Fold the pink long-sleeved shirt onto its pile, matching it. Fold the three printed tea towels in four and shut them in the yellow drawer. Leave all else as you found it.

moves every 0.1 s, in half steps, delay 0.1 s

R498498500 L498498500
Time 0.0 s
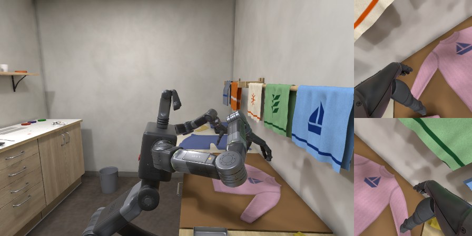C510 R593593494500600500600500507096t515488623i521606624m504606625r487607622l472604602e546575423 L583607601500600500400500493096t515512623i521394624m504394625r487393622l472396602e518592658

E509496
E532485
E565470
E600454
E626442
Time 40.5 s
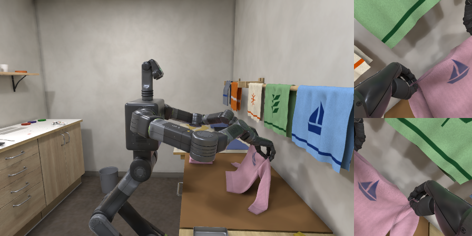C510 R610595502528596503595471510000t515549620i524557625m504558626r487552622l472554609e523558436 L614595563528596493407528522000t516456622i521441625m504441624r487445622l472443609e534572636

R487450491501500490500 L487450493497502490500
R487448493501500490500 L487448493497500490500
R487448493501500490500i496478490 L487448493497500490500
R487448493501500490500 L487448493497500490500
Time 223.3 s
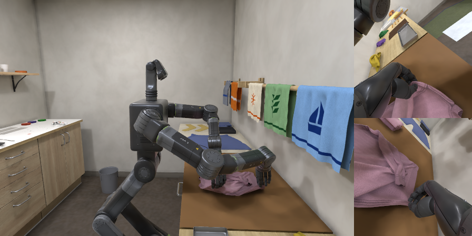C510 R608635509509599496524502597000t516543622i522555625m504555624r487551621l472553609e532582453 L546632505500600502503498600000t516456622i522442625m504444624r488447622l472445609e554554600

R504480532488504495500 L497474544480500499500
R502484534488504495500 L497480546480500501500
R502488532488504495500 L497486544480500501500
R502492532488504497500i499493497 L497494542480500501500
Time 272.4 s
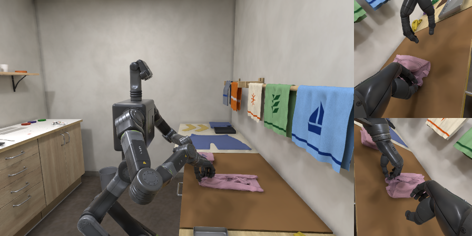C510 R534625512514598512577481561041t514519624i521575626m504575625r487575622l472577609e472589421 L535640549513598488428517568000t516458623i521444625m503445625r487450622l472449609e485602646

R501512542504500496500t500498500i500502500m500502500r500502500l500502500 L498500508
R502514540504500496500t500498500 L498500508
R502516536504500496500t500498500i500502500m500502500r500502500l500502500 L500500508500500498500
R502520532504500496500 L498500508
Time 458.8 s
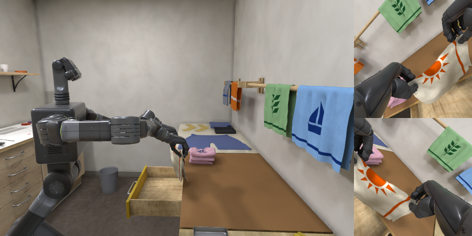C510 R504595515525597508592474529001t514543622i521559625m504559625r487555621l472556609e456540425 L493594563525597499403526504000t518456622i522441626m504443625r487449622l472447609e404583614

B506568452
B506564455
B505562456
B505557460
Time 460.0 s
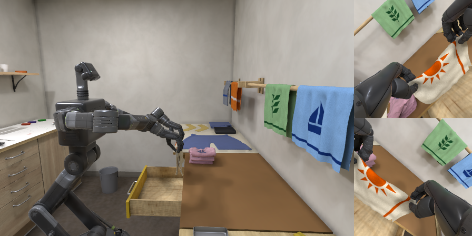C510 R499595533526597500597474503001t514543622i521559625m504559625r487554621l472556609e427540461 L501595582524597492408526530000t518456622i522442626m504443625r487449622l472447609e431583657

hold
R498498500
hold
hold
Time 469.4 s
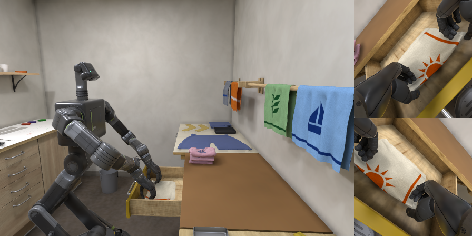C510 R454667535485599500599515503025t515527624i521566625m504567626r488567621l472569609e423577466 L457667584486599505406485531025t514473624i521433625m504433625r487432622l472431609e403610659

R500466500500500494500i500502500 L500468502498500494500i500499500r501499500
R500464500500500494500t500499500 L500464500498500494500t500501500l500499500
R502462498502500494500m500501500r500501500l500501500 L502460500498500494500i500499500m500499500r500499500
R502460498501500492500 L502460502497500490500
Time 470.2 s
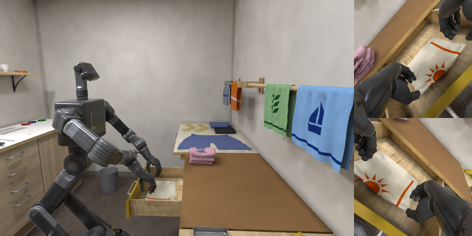C510 R455652534496600500600504503029t515525624i521569625m504569626r488570621l472571609e422571461 L458652585497600501405497531029t515475625i521432625m504431625r487431622l473429609e403606664

R503446484501500488500i500501500m500501500e490472475 L505446516497500490500i500499500m500499500l500499500
R503442484501500488500t500499500e490468475 L507442516497500488500t500501500
R505438480501500488500 L507436520497500488500
R505434480499500488500 L507434520495500488500
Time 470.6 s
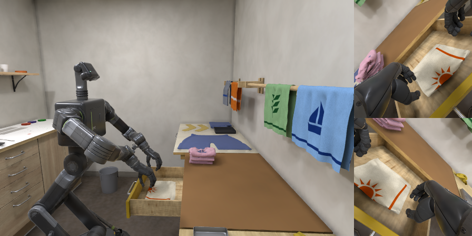C510 R456644532504600500600496503030t515524624i521570625m504570626r488570621l472572609e421567457 L459643587503600499405503531030t515476624i521430625m504430625r487430622l473428609e403603667

R506432478499500488500t500499500i500501500m500501500r500501500l500501500 L510432523495500488500t500501500i500499500m500499500r500499500l500499500
R506428476499500488500 L510430523495500488500
R505442480501500490500e482468475 L507442520497500490500
L505466510
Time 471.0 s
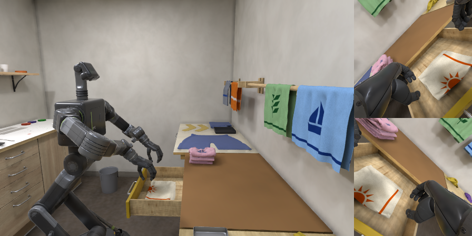C510 R458631527512599500599488503032t515523624i521570625m504571626r488571621l472573609e417561452 L461631591511599496406512531032t515476624i521430625m504429625r487429622l473427609e402599673

R500490496
hold
hold
L498498500
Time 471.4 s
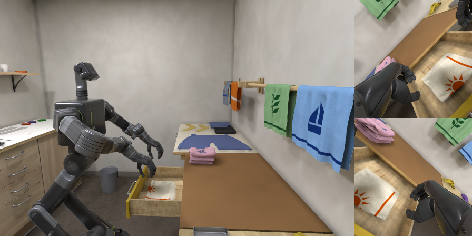C510 R458627526514599501599486503032t515523624i521571625m504571626r488571621l472573609e416558450 L462627592513599496406514531032t515477624i521430625m504429625r487429622l473427609e403597674

hold
R502494502 L502492502
R506482506500500498500 L508482505
R513468511 L517468509500500498500t500501500
R517458515500502496500 L521458513498500496500
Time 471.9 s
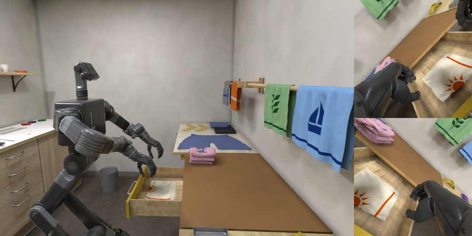C510 R459626526514599501599486503032t515523624i521571625m504571626r488571621l472573609e416558450 L463626593513599496406514531032t515477624i521430625m504429625r487429622l473427609e403597674

R523448516500502496500 L525450516498500494500
R525440520500502494500e521470517 L529442518498498494500
R530430522500502494500t500499500i500501500m500501500r500501500l500501500e523462520 L533432520500498494500t500501500i500499500m500499500r500499500l500499500
R532424526500504494500e526462522 L538424521500498494500
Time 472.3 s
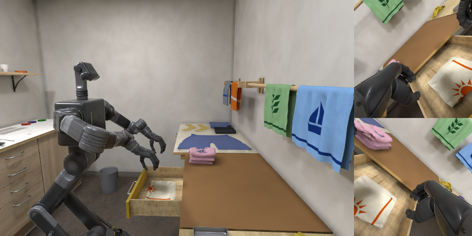C510 R463617529517599501599483502032t515523624i521571625m504571626r488571621l472573609e419554452 L468617595516599495406517530033t515477624i521430625m504429625r487429622l473427609e406593676

R534418528499504492500t500498500i500501500l500501500e526458526 L540416525498498494500
R534412530499504492500l500501500 L542412527497498492500
R534410530499504492500 L540410527497498492500i500499500r500499500l500499500e525454512
R534408530499502492500 L540410527497498492500
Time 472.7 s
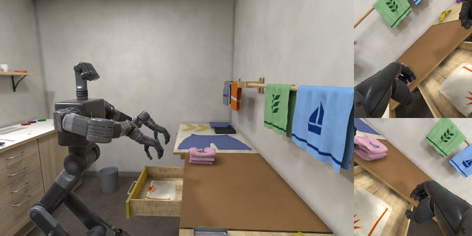C510 R469602534522598500598478499035t514522624i521572625m504572626r488572621l472574609e424546457 L475602600520598494407521529035t515478624i521429625m504428625r487428622l473426609e411586678

R532408530499502492500i500501500m500501500r500501500l500501500 L540408527497498492500t500501500m500499500
R532408528499504492500e518450531 L540408527497498492500
R530408530499504492500t501499500r500501500e516450535 L538408527497498492500i500499500r500499500l500499500e516476501
R530408530499504492500e514450533 L536408528497498492500e524464498
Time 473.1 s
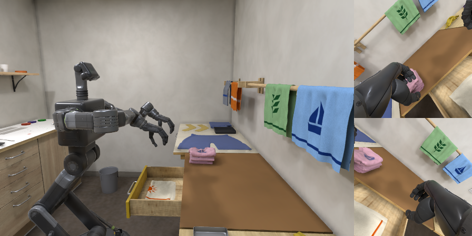C510 R476585540526597499596474497036t514521624i521572625m504573626r488573621l472575609e428538463 L484585605525596493407526527036t515479624i521428625m504427625r487427622l473425609e415578679

R528410530499502492500i500501500m500501500r500501500l500501500e512456533 L536410526497498492500t500501500m500499500
R528408528499502492500e510458535 L536408528499498492500
R526406530501502490500e508456536 L534406526497498492500
R524408528501504490500e507454538 L532406526497498492500
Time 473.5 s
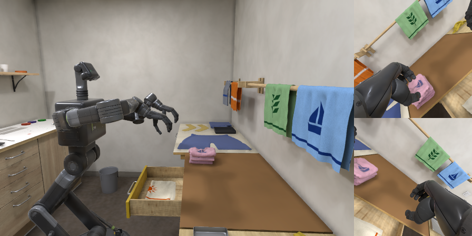C510 R483568546531595498595469496038t515521624i521573625m504573626r488574621l472576609e430529469 L491568611530595491409531526037t515479624i521427625m504427625r487426622l473425609e420571678

R524408528499504490500t500499500e505452540 L532406526497498490500t500501500i500499500r500499500l500499500
R524408528499504490500 L530408528499500490500
R524406530499504488500 L530406528497500488500
R522406531499506488500 L530406528497498488500
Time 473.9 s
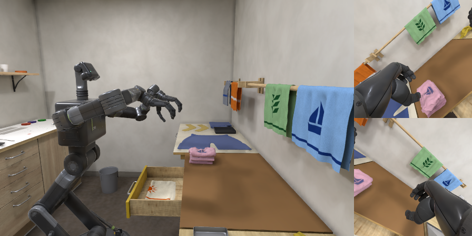C510 R488550552536593497593464493038t515520624i521574625m504574626r488574621l472576609e431520477 L498551616535593490410536525039t514480624i521426625m504426625r487426622l473424609e425564677

R522408531499506488500t500499500i500501500m500501499r500501500l500501500 L530406526497498488500m500499500
R522408531499504488500e495454548 L528406526497498490500
R522406529499504488500m500501500 L528406526497498490500
R520406529499504488500 L528406526497498488500
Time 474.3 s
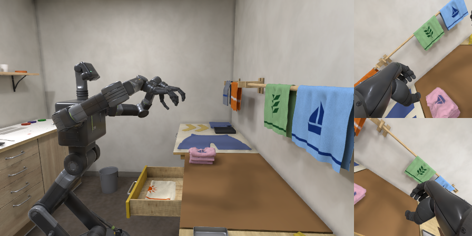C510 R493533558543590495590457491040t515519624i521574625m504574625r488575621l472577609e431512486 L504533622541590489413543523039t514480624i521426625m504426625r487425622l473424609e429557674

R518406531499506488500t500499500i500501500r500501500l500501500 L528404528497498488500t501501500i500499500r500499500l500499500
R518406531499506488500 L526404528497500488500
R518404531499504488500e486458559 L526404528499498488500
R516408527499504490500 L524408526499498488500t500501500
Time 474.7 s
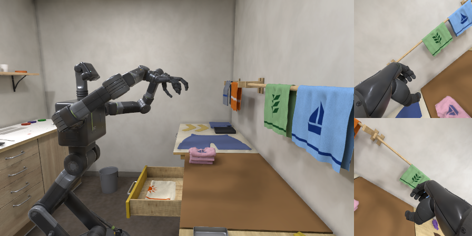C510 R497515564549587493586451488041t515519624i521575625m504575625r488576621l472577609e430504496 L511516627547587487415549522040t515481624i521425625m504425625r487425622l473423609e433547670

R514416525499504490500m500501500 L520414523499498490500m500499500l499499500
R512422523499504490500 L517420521497500490500
R511430521499504490500e480472554 L515430519497498490500
R509438519499504492500e473468550 L513438517497498492500
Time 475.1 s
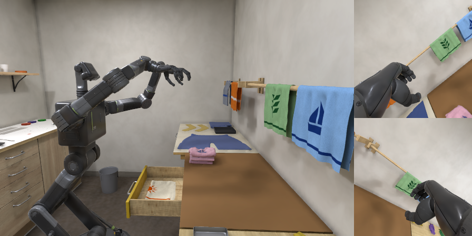C510 R501499570554584491583446486042t515519624i521575625m504575626r488576621l472577609e427498507 L515499633552584487418554521042t515481624i521425625m504425625r487425622l472422609e435537666

R505448516499502492500e475472542 L511448513500498494500
R503456512500502494500e482482535 L507454512500500494500
R502470506 L504468506
R500484502500500498500
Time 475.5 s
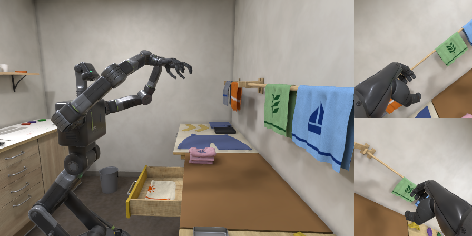C510 R503489574557582489580442485042t515518624i521575625m504576626r488576621l472577609e422493515 L518489636556582486421558519042t515482624i521425625m504424625r487425622l472422609e436530663

hold
R498498496500500498500
hold
hold
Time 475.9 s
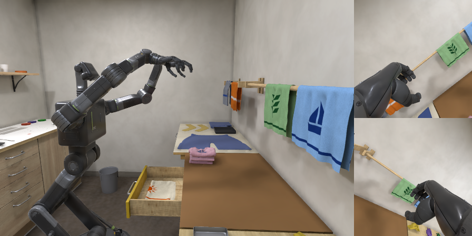C510 R504487574558581489580441485042t515518624i521575625m504576626r488576621l472577609e422492517 L519487636557581486421558520042t515482624i521425625m504424625r487425622l472422609e436529663

hold
R496498496 L496496496
hold
hold
R496498496
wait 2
B500498500
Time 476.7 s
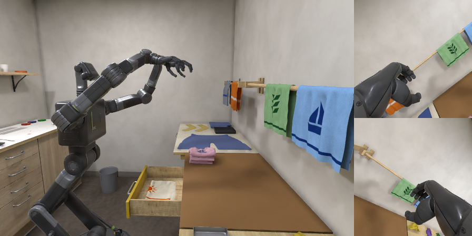C510 R503487574558581489579441485042t515518624i521575625m504576626r488576621l472577609e422492516 L519487636557581486421558519042t515482624i521425625m504424625r487425622l472422609e436529663

B501491501
B502482502
B504472502
B505462502
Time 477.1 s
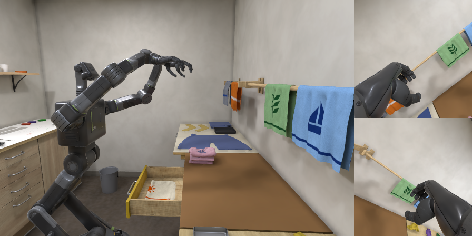C510 R503487573558581489579441485042t515518624i521575625m504576626r488576621l472577609e422492513 L519487635557581486421559519042t515482624i521425625m504424625r487425622l472422609e436529659

B506453503
R497498492 B507446504
B508440505
B509435505
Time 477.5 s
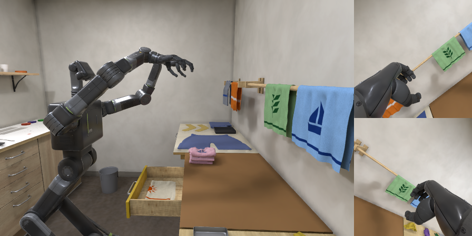C510 R505487553558581490580441486042t515518624i521575625m504576626r488576621l472577609e424492494 L519487616557581487421558519042t515482624i521425625m504424625r487425622l472422609e437529641

B509431505
B509430505
B509428506
B509428506
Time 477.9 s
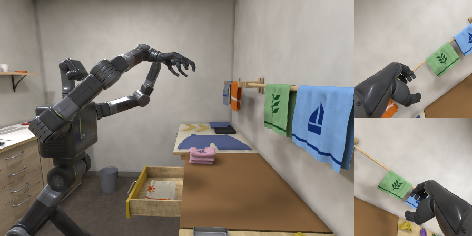C510 R507487528558581490580441487042t515518624i521575625m504576626r488576621l472577609e427492468 L521487590557581487421558517042t515482624i521425625m504424625r487424622l472422609e437529614

B509431505
B509434504
B508439504
L498498500 B507446504
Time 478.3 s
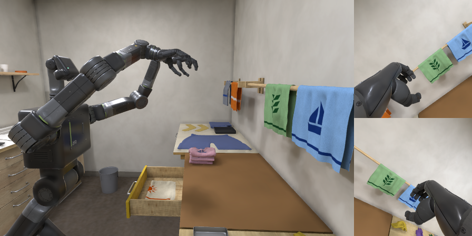C510 R509487500558581491580441488042t515518624i521575625m504576626r488576621l472577609e430492440 L522487563557581488421559516042t515482624i521425625m504424625r487425622l472422609e438529587

B506453504
B505461503
B504471503
B503480502
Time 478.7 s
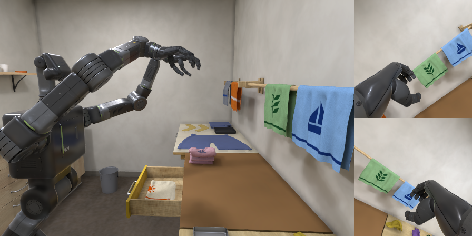C510 R511487481558581492580441489042t515518624i521575625m504576626r488576621l472577609e433492421 L523487544557581489420558515042t515482624i521425625m504424625r487425622l472422609e439529567

B501490501
B503497500
B508500501
B516499503
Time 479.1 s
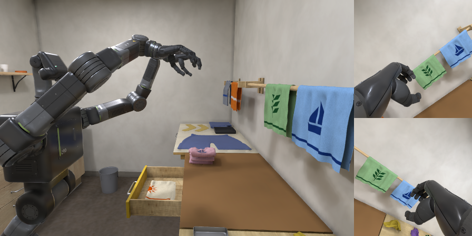C510 R512487476558581492580441489042t515518624i521575625m504576626r488576621l472577609e434492415 L524487539557581489420558515042t515482624i521425625m504424625r487425622l472422609e440529562

L506500496500500500500 B525497504
B533495505
B539494507
B545494508
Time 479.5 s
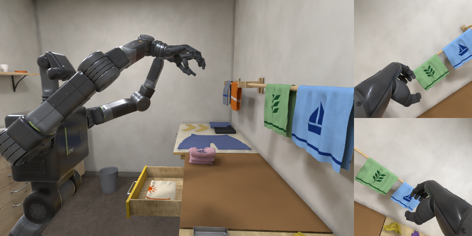C510 R520487478559581493580441490042t515518624i521575625m504576626r488576621l472577609e444492415 L531487541558581490420559514042t515482624i521425625m504424625r487425622l472422609e448529561

B550493509
B555493509
B559493510
B560493510
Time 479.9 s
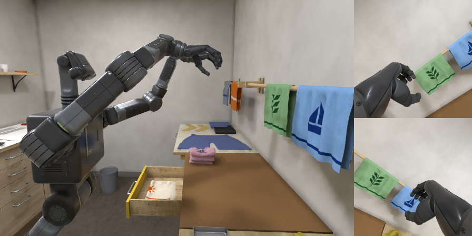C510 R541487479559581494580441492042t515518624i521575625m504576626r488576621l472577609e465492414 L550487542558581491420559512042t515482624i521425625m504424625r487425622l472422609e466529560

B563492511
B562491511
B562491511
B561492510
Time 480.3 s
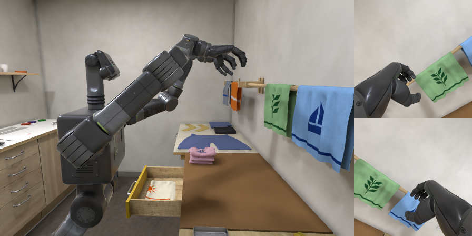C510 R566487480559581496581441495042t515518624i521575625m504576626r488576621l472577609e492492413 L574487544558581493419559510042t515482624i521425625m504424625r487425622l472422609e488529560

B557493510
L496498500 B553493509
B549493509
B543494507
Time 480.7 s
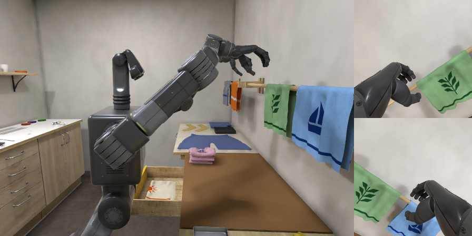C510 R590487483559581498581441497042t515518624i521575625m504576626r488576621l472577609e518492414 L596487547558581495419559507042t515482624i521425625m504424625r487425622l472422609e509529560

B536495506
B529496505
B521497504
B513498502
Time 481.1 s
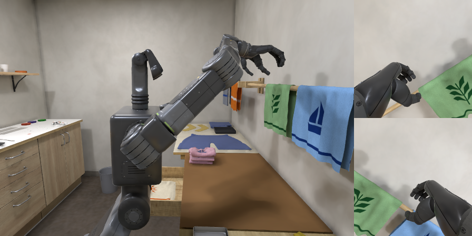C510 R606487484559581499581441499042t515518624i521575625m504576626r488576621l472577609e536492414 L611487548558581496419558506042t515482624i521425625m504424625r487424622l472422609e525529561

hold
hold
hold
B500500500 E503491
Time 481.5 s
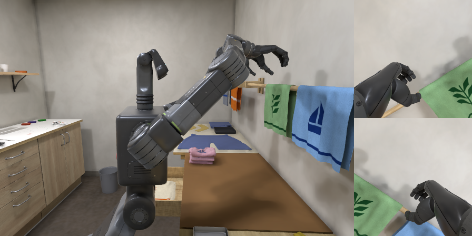C510 R608487485559581499581441499042t515518624i521575625m504576626r488576621l472577609e538492414 L612487549559581496419559505042t515482624i521425625m504424625r487425622l472422609e526529561

E513468
E527435
E540405
E546390
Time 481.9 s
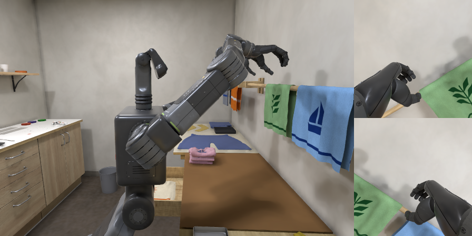C510 R608487485559581499581441499042t515518624i521575625m504576626r488576621l472577609e538492414 L613487549558581496419559506042t515482624i521425625m504424625r487425622l472422609e526529560

E543395
E532422
hold
hold
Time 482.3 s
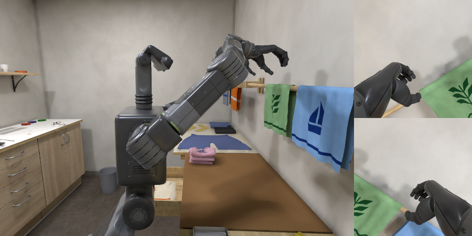C510 R608487485559581499581441499042t515518624i521575625m504576626r488576621l472577609e538492414 L612487549559581496419559505042t515482624i521425625m504424625r487424622l472422609e526529561

hold
hold
hold
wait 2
R503500499499498502500 L503500499499500502500
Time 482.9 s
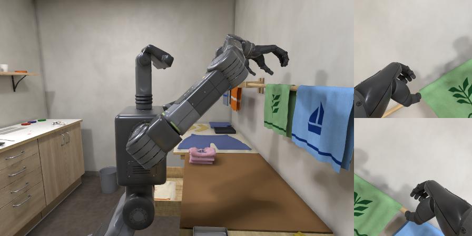C510 R608487485559581499581441499042t515518624i521575625m504576626r488576621l472577609e538492414 L612487549559581496419559506042t515482624i521425625m504424625r487425622l472422609e526529560

R511502500500498504500 L510502502500500504500
R519506501500496506500 L518506502502500507500
R523510500501496509500 L523508502501500509500
R527512501500494511500 L525512503501500509500
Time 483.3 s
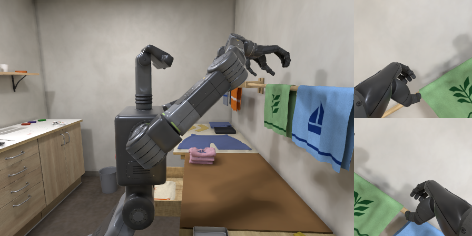C510 R611488485556583500583444500042t515518624i521575625m504576626r488576621l472577609e538493415 L615488550556583496417556506042t515482624i521425625m504424625r487425622l472422609e527528559

R526514503500494511500 L526514505500500511500
R526516503500494511500 L526516505502498511500
R525518503500494511500 L524516505502498511500
R523518502500494511500 L523516500502498511500
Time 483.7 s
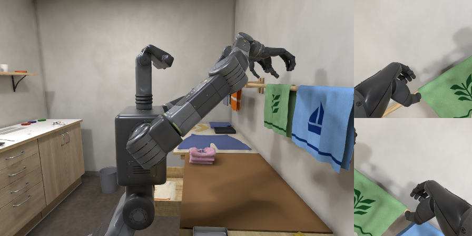C510 R616492487550587502587450504042t515518624i521575625m504576626r488576621l472577609e539496419 L620492551549587497413549506042t515482624i521425625m504424625r487425622l472422609e529524555

R522518499500494511500 L522518499500500511500
R522520499500494511500 L520520497500500511500
R520522499500494511500 L518522498501500509500
R515524499500496506500 L516524497502500507500
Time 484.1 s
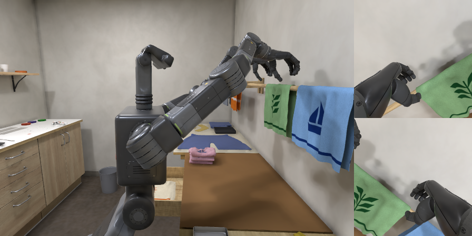C510 R620496487543590504590457507042t515518624i521575625m504576626r488576621l472577609e540499423 L624496552543590497410543506042t515482624i521425625m504424625r487424622l472422609e531521551

R513528500 L511526498
R511528498 L510528497
R510528495500500500500m500499500 L510528497
R510528497 L510526495
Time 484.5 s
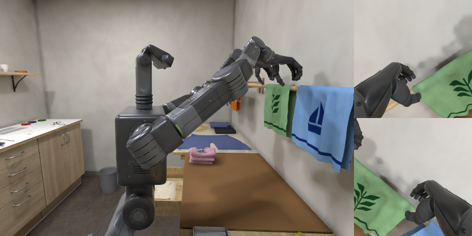C510 R623501488541591504591459508042t515518624i521575625m504576626r488576621l472577609e542502423 L627502552540591497409541506042t515482624i521425625m504424625r487424622l472422609e532522550

R508524496i500499500r500499500 L508522495t500499500l500501500
R505518498 L506518496m500501500
R503514497 L503514497
hold
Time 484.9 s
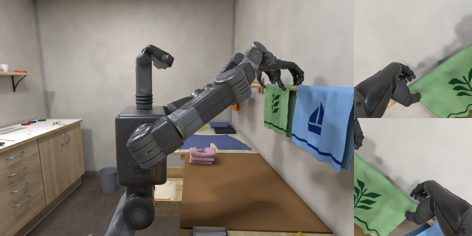C510 R625506488540591504591459509041t515518624i521575625m504575625r488575621l472577609e544504422 L629506551541591497409541506041t515481624i521425625m504425625r487425622l472423609e533526551

hold
R497498497
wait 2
Rt500505500i500495500m500495500r500495500l501495500 Lt500495500i500504500m500505500r500506500l500505500
hold
Rt500505500i500495500m500495500r500495500 Li500504500m500505500l500505500
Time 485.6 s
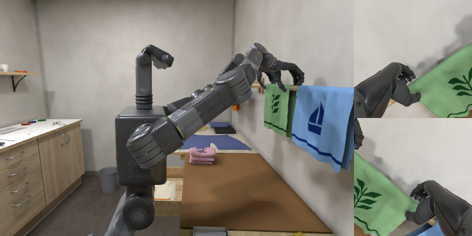C510 R626507488541591504591459509039t515519624i521573625m504574626r488574621l472577609e545505422 L630507551541591497409541506039t515480624i521426625m504426625r487426622l472424609e533527551

Rt500502500i500499500m500499500r500498500l500497500 Lt500499500i499500500m500501500
Rt500506499i500497499m500498499 Lt500495499i500503500m500501500
Rt500501500i500499500m500499500 Lt499500500i500499500
Rt500504499i500497499m500498499r500494500l500494500 Lt500496500i500502500m500502500r500505500l500504500
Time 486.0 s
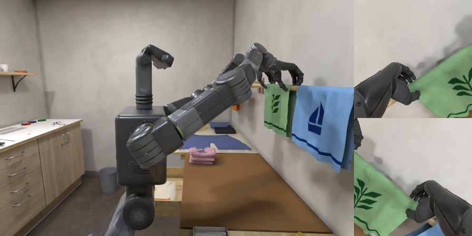C510 R626507488540591504591459509028t515526624i521568625m504569625r488569621l473571609e545505422 L630507551541591497409541506029t515474624i521430625m504431625r487430622l472429609e533527551

Rt500500501i500500501m500499500r500498500l500498500 Lt500500501i500502500r500503500l500502500
Rt500503500i500496500m500495500r500495500l500495500 Lt500496500i500504500m500505500r500506500l500505500
Rt500503500 Lt500496500i500504500m500505500
Rt500504500i500495500m500496500 Li500504500
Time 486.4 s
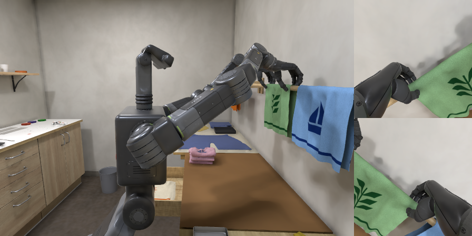C510 R626507488541591504591459509024t515527624i521566625m504566625r488565622l472567609e545505422 L630507551541591497409541506024t515472625i521432625m504434625r487435622l472433609e533527551

Rt500504499i500497499m500500499r500497500l500497500 Li500504500
Rt500509498i499495499m500499499r500497500l500497500 Lt500495499i500502500r500504500l500504500
Rt501513497i499492498m500497499r500496500l500497500 Lt501490498i500505499m500504499
Lt501491498i500504499r501503499l500504500
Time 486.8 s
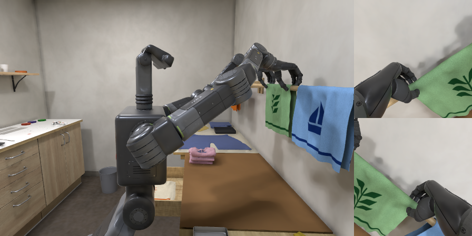C510 R626507488541591504591459509022t515529624i521566626m504565625r488562622l472563609e545505422 L630507551541591497409541506021t515471625i521434626m504434626r487437622l472436609e533527551

Lm500505499r501504499
Rt501512497 Li500505499
Rl500499500 Lr500503499l500501500
hold
